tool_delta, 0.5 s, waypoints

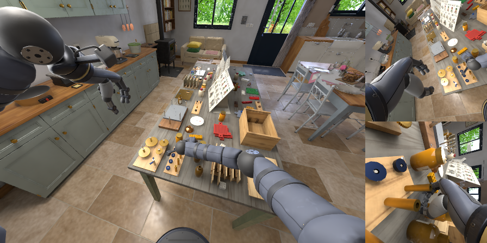R 73 693 473, 50 87 5, -8 -1 100, 31, tips 15 23 124, 23 70 126, 6 69 125, -10 40 66, -21 39 60. L -203 229 327, 0 100 0, -14 0 -99, 43, tips 15 -18 125, 24 -76 125, 6 -76 126, -10 -40 67, -21 -39 59. Base. Head 0 43. Camera 712, 0 68 73, 100 0 0

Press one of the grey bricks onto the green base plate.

R499499500501500500482t501515496i500491498m500491498r500500499l500499499 L500499500500500500501t500500500i500501500m500501500r500501499l500500500 B500500500 E501500
